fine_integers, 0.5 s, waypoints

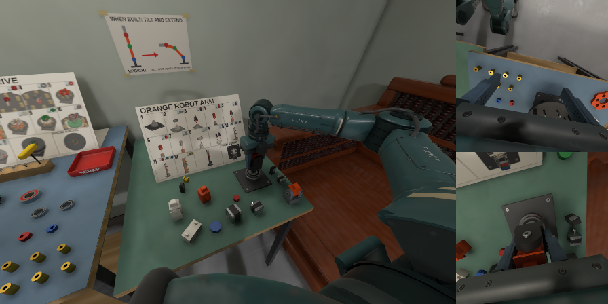R 474 -287 88, 0 0 -100, 0 -100 0, 43. L 274 393 242, 0 0 -100, 0 100 0, 110. Base. Head -22 38. Camera 109 -32 483, 73 -29 -62, -37 -93 0
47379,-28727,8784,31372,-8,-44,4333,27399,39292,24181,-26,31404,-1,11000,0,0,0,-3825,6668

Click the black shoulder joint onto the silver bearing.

47289,-28715,8351,31356,21,-51,3356,27392,39337,24157,-28,31405,-8,11000,-52,-33,-5,-3685,6683
